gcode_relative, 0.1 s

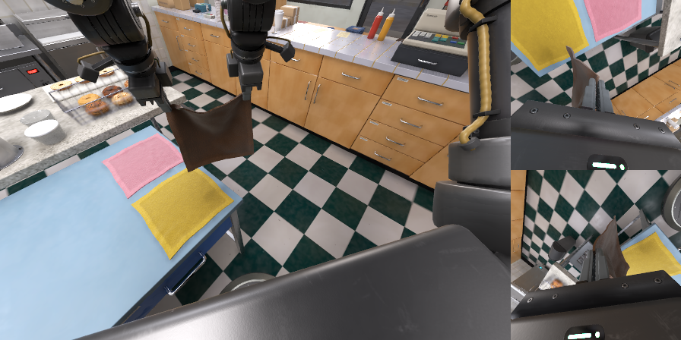R 579 -108 1179, 37 -1 -93, -93 3 -37, 3. L 580 108 1175, 37 -1 -93, 93 -3 37, 4. Base. Head -14 52. Camera 124 -18 1422, 60 -15 -78, -25 -97 0

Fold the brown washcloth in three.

T1 G91 G1 X0.0 Y0.0 Z0.0 A0.0 B0.0 C0.0 S0.1
T2 G91 G1 X0.0 Y0.0 Z0.0 A0.0 B0.0 C0.0 S0.0
M100 (base) 0.0 0.0 3.6
